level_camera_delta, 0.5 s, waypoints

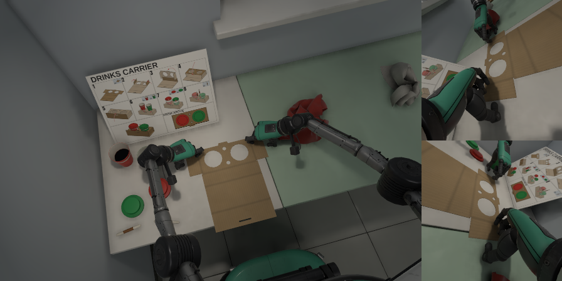R 136 1035 462, -8 100 1, -99 -8 12, 31, tips 16 15 107, 16 79 108, 6 43 74, -10 40 66, -21 39 60. L -132 1026 395, 6 100 4, -83 8 -55, 30, tips 15 -16 107, 16 -78 108, 6 -44 74, -10 -40 66, -22 -39 60. Base. Camera 1035, -5 90 42, 100 5 0

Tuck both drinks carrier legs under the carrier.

R500499500t500500500i500500500m500500500r500500500l500500500 L500499500500500500501t500500500m500500499r500500499l500501500 B500500500
